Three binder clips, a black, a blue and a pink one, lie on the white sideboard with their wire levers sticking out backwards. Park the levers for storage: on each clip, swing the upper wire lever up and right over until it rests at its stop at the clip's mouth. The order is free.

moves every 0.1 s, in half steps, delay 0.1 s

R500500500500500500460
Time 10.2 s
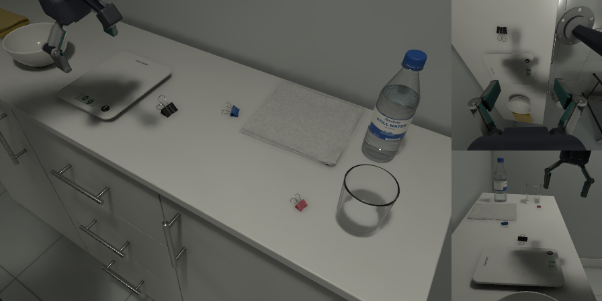C546 R438587397496597523442516420096e411472348

R504506507494490493460
R509516518487476483460
R513524528479462474500
R515528533472452470460
R518532539466444469460e507528577
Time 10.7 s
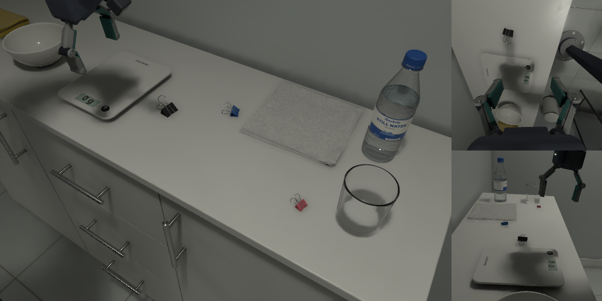C546 R441591402509599509468511406079e412475359

R519536543460440471460e517538582
R521538544454438472460e524548587
R522538546451436475460e532560587
R524538546446438481462e544572584
R524536546442440484500e545584581
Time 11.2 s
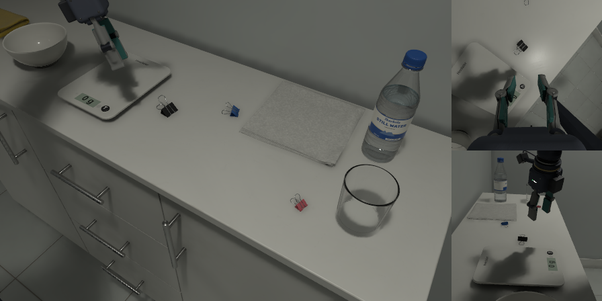C546 R446602414536591478524468408033e419490383

R521534544444446489500e535590576
R518532541445454493500e528594569
R515528535450462496500e515588558
R513524528454468499500e511580545
R509516518469480500500e511558528
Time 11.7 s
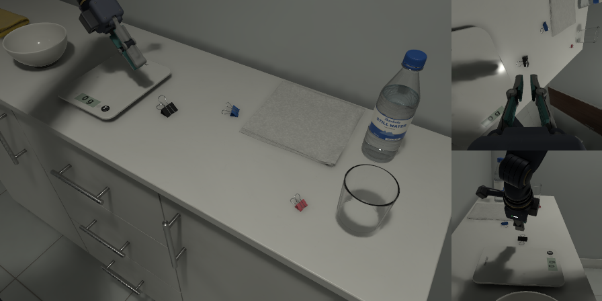C546 R451610425555571456551430451014e426515400

R504506507487492499500
hold
R500500500
hold
R508508490
R518522475
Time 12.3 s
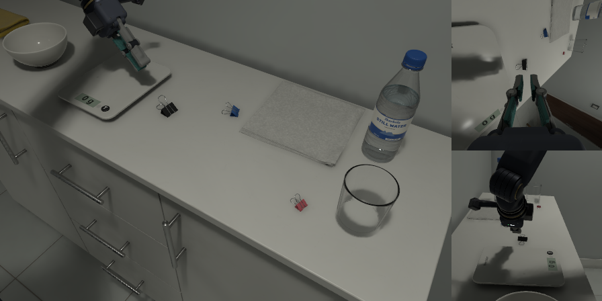C546 R451611426557568454553427457014e427518402

R527532467
R528534464
R521530470
R512526483
R517528485
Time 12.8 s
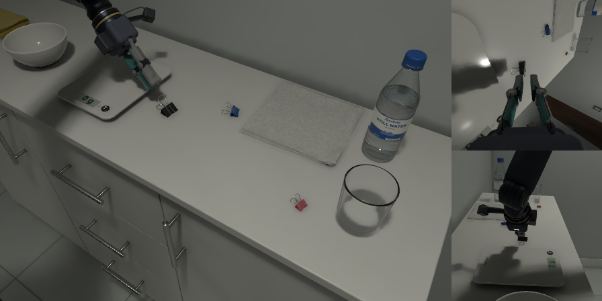C546 R457619418557568454553427457014e431520401

R526534479
R522528482
R512514491502500500486
R503506497
hold
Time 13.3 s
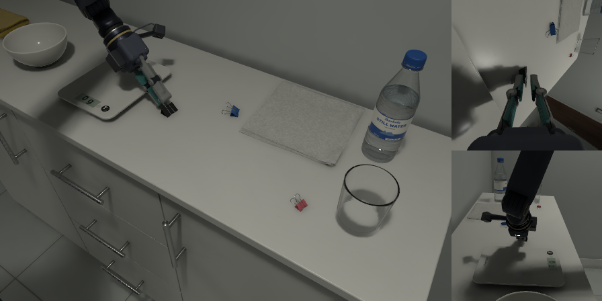C546 R462625414557568454552427456014e433523401

R500500500
hold
hold
hold
hold
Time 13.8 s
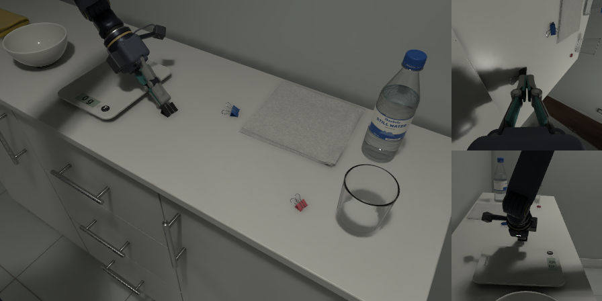C546 R462626414557568454552427456001e433523401

hold
R503496497507500511500
R507490494521500526500
R512490491533502541500
R516490488542500551500e581436395
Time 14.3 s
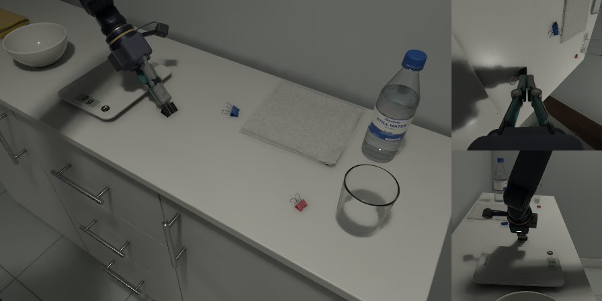C546 R463625414550576459559435451001e437518397

R516492483547500554500e590450374
R516494483547500556500
R517500485542500551500
R516504488535500543515
R510506491526502529500
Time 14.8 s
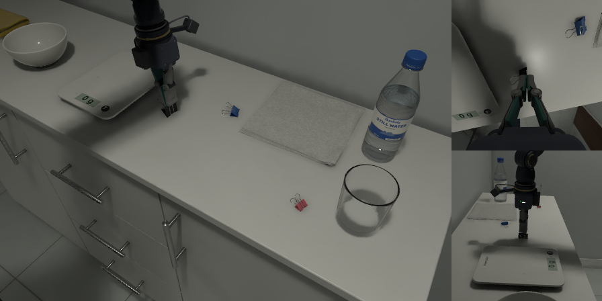C546 R468622410501600499577499437001e464510358

R505504497511502512500
hold
R500502500
hold
hold
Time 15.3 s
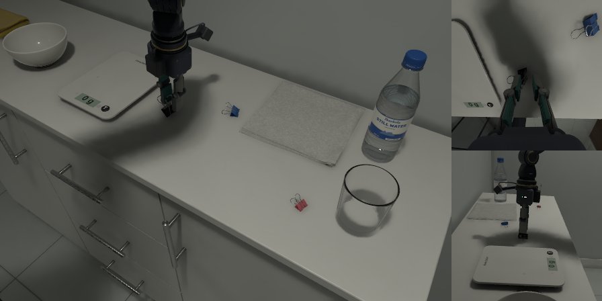C546 R469623409492599507576511436021e467512354

R503502495
R510504489
R512506491
R507508496
R500508500503500505500
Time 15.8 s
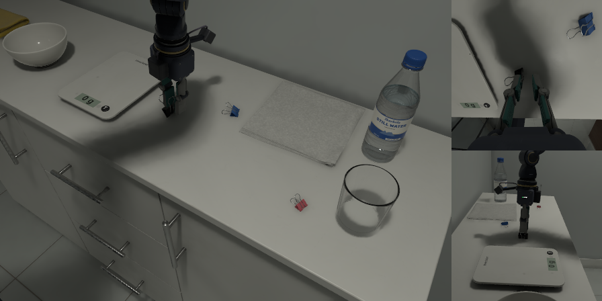C546 R471624407492599507576511436021e467513353

R495506503509500510500
R493506506511500512500
R491506506512500514500
R497502503509500510500
R501496498
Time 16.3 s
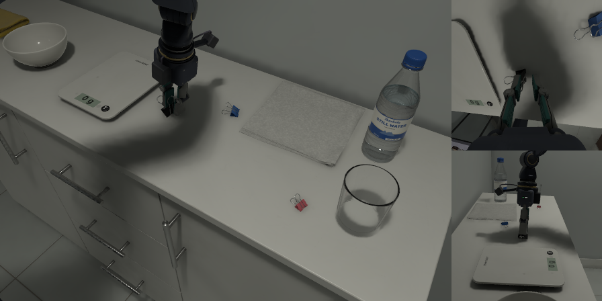C546 R469625408482597515575523438021e472518346

R507494494500500502500
R512498491
R512504491
R505506495
R498506500
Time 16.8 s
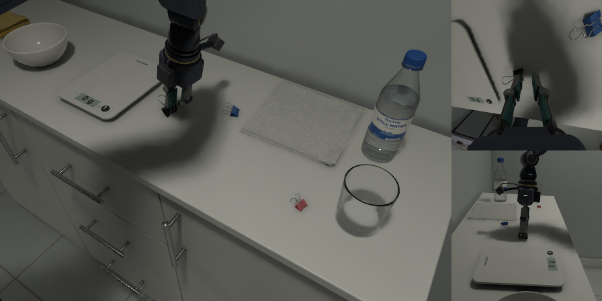C546 R471625407481597516574525438021e472519344

R491506506
R490508509503500503500
R490510509506500507500
R493512506509500510500
R495514503511500512500
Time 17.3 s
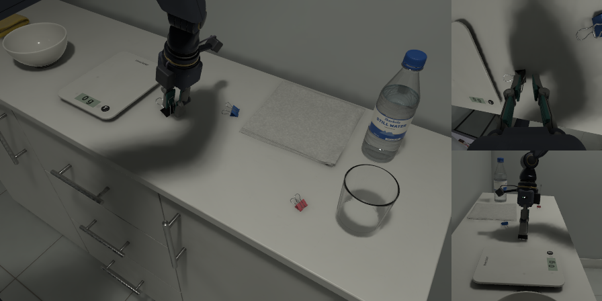C546 R469626408477596519573530439021e474523342

R495510503508500508500
R497504503503500503500
R497488503494500493500
R493464506483500480500
R493450506474500469500e450410572
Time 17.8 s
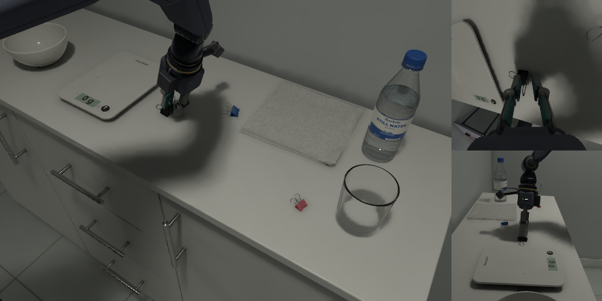C546 R468626409476595520573531439021e472519344

R495450505471500468479
R490462509474500469500
R481478515474500471500
R480490517477500473500
R483496515479500474500
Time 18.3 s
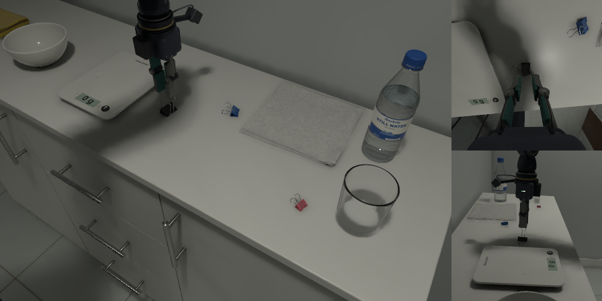C546 R465616412505600496577494436020e456504365

R492498508485500481500
R497500505
R500502500498500499500
hold
R500500500
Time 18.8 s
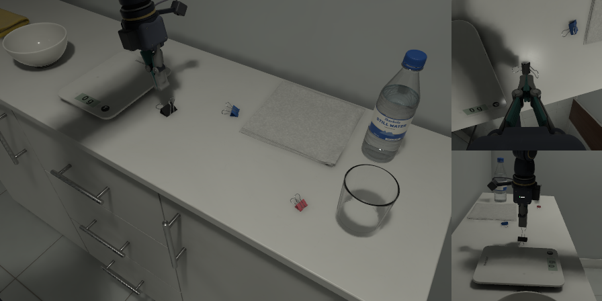C546 R463615413516598487575479437000e452503372

hold
hold
R500518498506500507500
R501536498509500510500
R505544495506500509500
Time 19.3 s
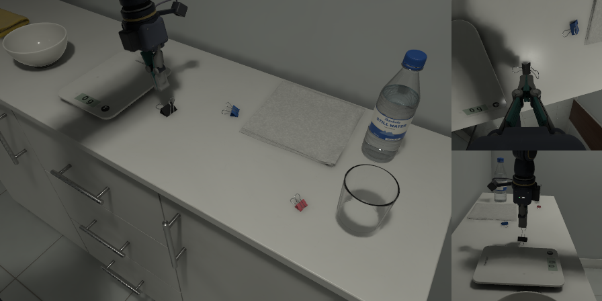C546 R463618413513599490576483437000e454506371

R505542497
R503530497
R501514498500500500514
R507504494505500505500
R512502491511500512529
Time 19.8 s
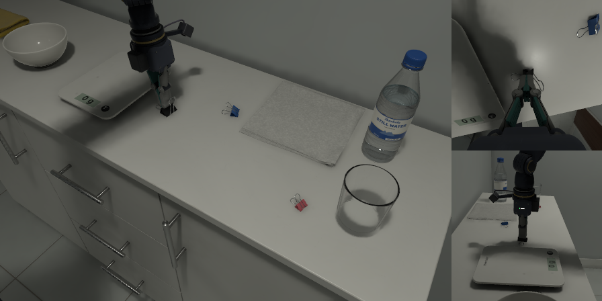C546 R464626412510599491576487437000e457510372

R515502486515500519500
R516504483518500522540
R517508485520500522540
R516514488518500522536
R510514491517502520500
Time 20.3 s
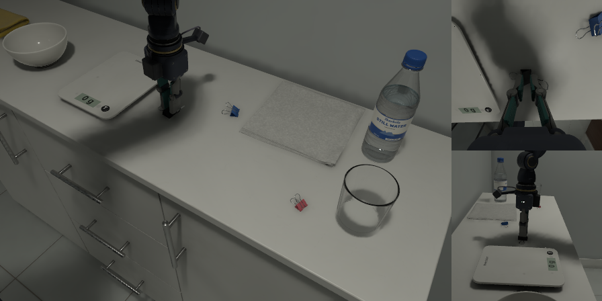C546 R468626409491599507577511437021e469516353

R503512497515502517500
R500510500509500510500
R500504500505500505500
R500494500500500500500
R498484500497496497506e494486501
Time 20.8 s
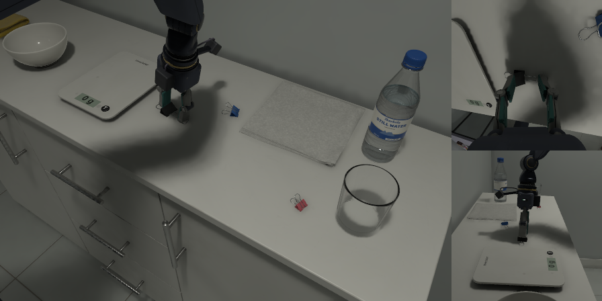C546 R470628408480597517574526438044e473521345

R500478500495482487500e487476514
R502480500490468478500e479466532
R500480500483454471500e471462549
R498478500478444470500e465462558
R495476503474436469500e461468566
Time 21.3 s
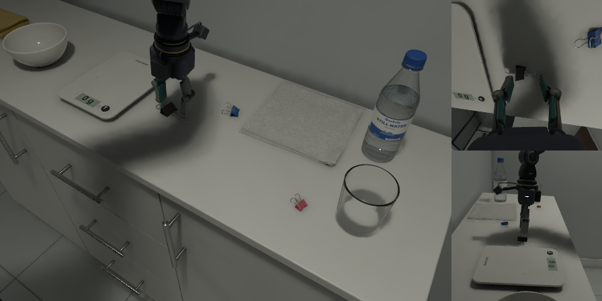C546 R469622408495600504592506460050e466512354

R490476509467432469500e460478570
R484484512460430473500
R481492515455430476500
R481502515452434481500
R484508517449438484500
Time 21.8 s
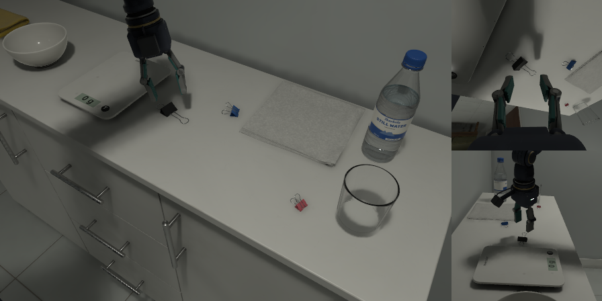C546 R466618411527593476594479528050e455511376

R486514512448444488500
R490516509451450492500
R493518506455460495500
R497516503464468497500
R498510500479482499500
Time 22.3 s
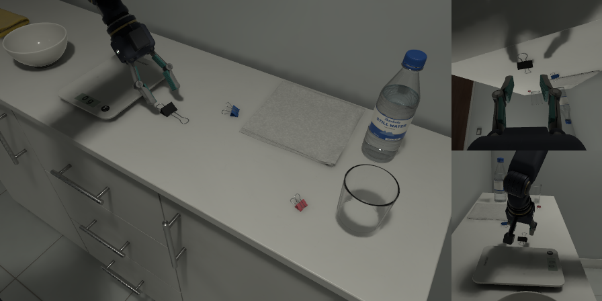C546 R463621414550575457570494571050e447522391

hold
hold
hold
R507516494
R512532489500502498500e511526501
R508530492
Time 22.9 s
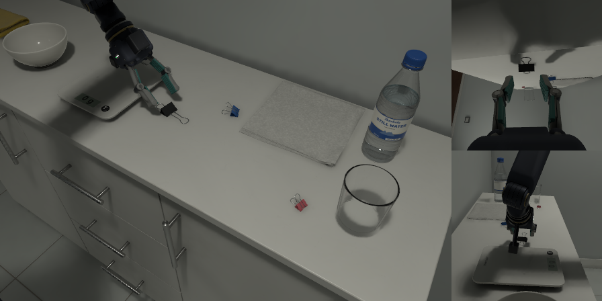C546 R464625413554571455564500577050e447527394

R501520498500500500476
hold
hold
hold
hold
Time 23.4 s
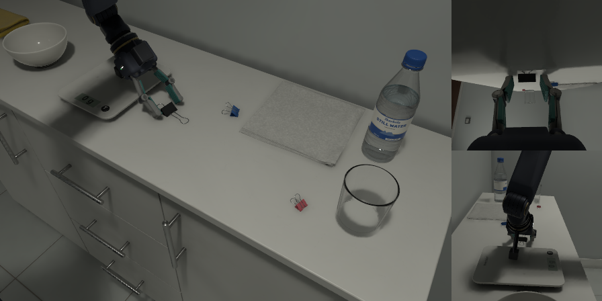C546 R464628412554571454565500576050e447529394

hold
hold
hold
hold
hold
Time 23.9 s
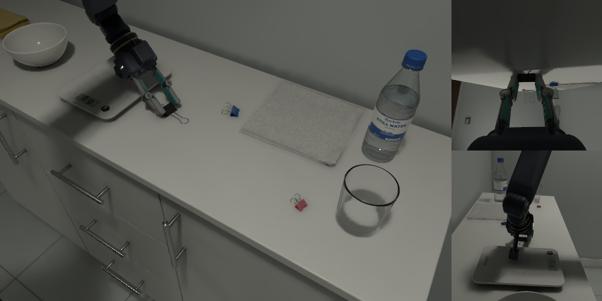C546 R464628412554571454565500576031e447529394

R500496500503500503494
R503478497517500516500
R507458494532500535500
R508456492542500551500
R510464489548502560500e574442350
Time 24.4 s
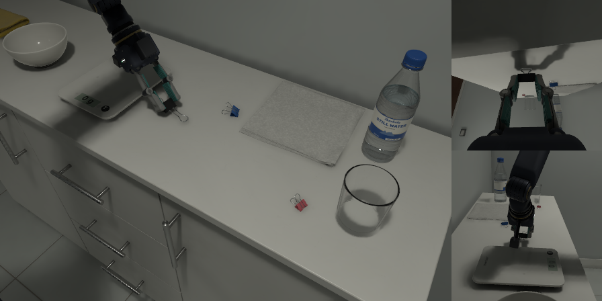C546 R465622411540586467564500577031e456516378

R512470489556502566500e578476326
R514476488558500568500e576516316
R514482488558500566500e568564318
R514488490557500562500
R513494493551500555500
